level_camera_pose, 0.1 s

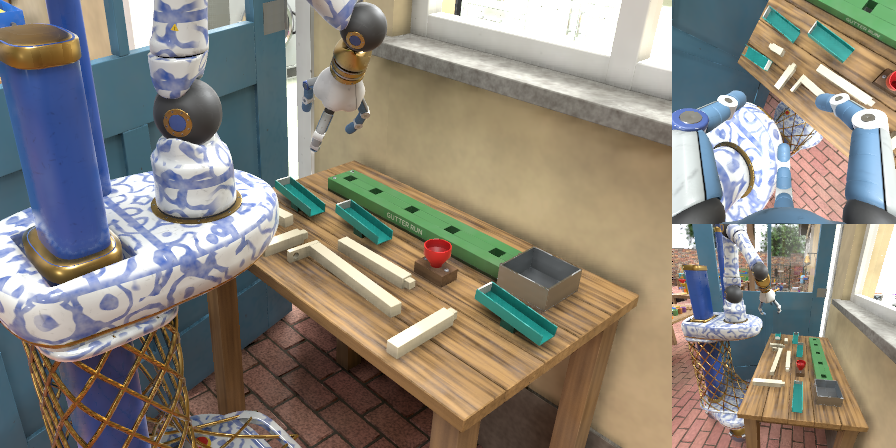R -15 447 1184, -24 84 49, 62 52 -59, 85, tips 0 -55 147, 42 24 147, -42 24 147. Base. Camera 800, 1 48 88, 100 -1 0
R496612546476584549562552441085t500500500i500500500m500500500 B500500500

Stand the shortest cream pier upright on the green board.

R493621557469585542561552440067t500508500i490494500m510494500
